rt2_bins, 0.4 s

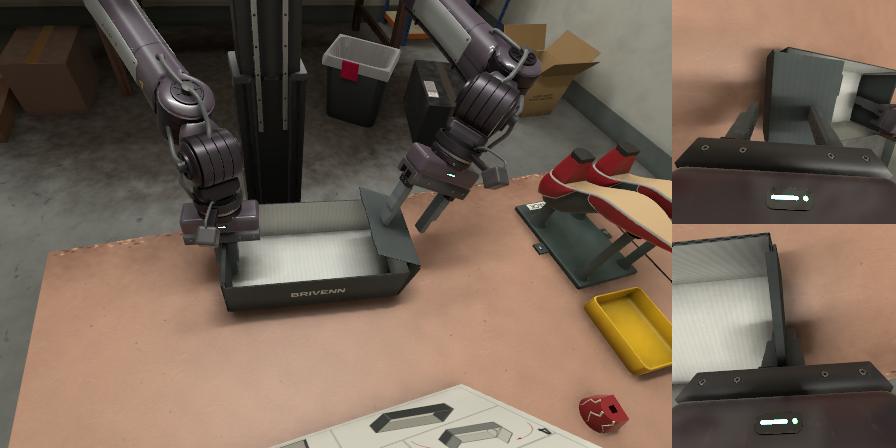R 329 -145 20, 18 -2 -98, -12 -99 0, 6. L 366 144 114, 16 -41 -90, -11 -91 39, 66. Base. Camera 685 -122 559, -58 26 -77, 29 95 11

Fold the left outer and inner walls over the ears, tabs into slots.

0 128 128 128 128 128 128 255 128 125 127 128 128 128 102 128 128 128
